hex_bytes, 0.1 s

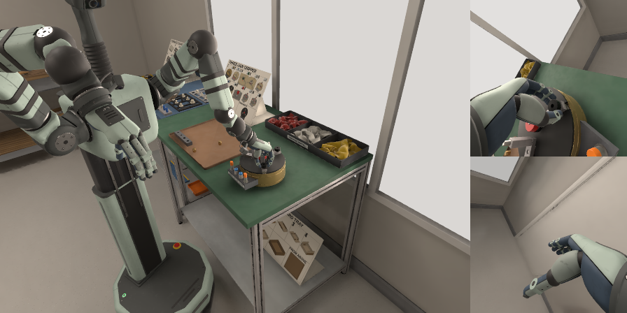R -216 304 473, 0 100 0, 81 0 -59, 81, tips 13 -10 103, 18 89 104, 3 89 105, -11 90 102. L 62 651 942, 0 100 0, -96 0 -27, 20, tips 13 -23 104, 20 -55 105, 5 -56 105, -8 -34 56. Base. Camera 762, -4 54 84, 100 7 0

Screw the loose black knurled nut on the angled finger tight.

8008008008008008000008008008008008008008008008008008008008057FF8017FE7FD989CBF8017E07F4800800800800800800800800800800800800
